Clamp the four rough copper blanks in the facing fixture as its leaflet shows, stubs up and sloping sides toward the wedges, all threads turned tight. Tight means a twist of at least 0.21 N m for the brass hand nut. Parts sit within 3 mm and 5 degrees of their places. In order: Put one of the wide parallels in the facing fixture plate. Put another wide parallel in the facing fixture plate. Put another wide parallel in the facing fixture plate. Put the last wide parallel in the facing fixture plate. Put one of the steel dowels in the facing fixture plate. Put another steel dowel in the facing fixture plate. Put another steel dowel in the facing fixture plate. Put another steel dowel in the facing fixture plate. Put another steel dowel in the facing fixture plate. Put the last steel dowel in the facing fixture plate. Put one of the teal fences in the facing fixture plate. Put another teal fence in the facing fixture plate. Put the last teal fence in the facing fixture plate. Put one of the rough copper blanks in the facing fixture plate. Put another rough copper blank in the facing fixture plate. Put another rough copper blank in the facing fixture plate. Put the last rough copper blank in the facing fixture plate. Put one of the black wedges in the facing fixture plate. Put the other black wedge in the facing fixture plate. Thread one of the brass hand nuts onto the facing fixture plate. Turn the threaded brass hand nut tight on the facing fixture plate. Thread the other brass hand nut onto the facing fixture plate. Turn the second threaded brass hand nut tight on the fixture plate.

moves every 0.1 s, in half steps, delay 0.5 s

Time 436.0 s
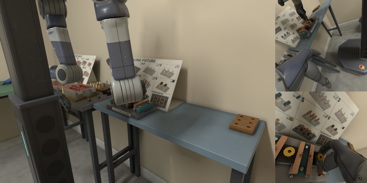C517 R496575467499600500592501538020t515529624i523564625m505563623r489543556l478542551e490537379 L381592474500600500400500499096t515512623i521394624m504394625r487393622l472396602e419535444

hold
hold
hold
hold
Re506500502
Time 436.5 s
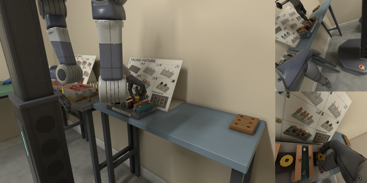C517 R496575467500600500597500525020t515530624i523564625m506565624r489543556l478542551e479538383 L380592474500600500400500499096t515512623i521394624m504394625r487393622l472396602e419535444

Rt503514496i499493498m500494498
Rt501504499i500498499m500498499
R498498500500488500500t500499500i500501500m500501500
R498498500500450500500t500498500i500502500m500503500
R498500500500412500500t500497500i500503500m500503500
R498500498500398500500m500502500e618470432
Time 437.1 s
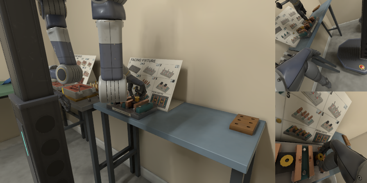C517 R496575467500600500597500525020t515530624i523564625m506565624r489543556l478542551e479538383 L380592474500600500400500499096t515512623i521394624m504394625r487393622l472396602e419535444

R500498496500396502500t500497500i500501500r500499501l500500501
R498500494500396502500i500501500r500498504l500499504
R498500496502396502500r500499503l500499503
R500500496502402502500i500501501m500501501r500499506l501498505
R502498498502408502500e636402534
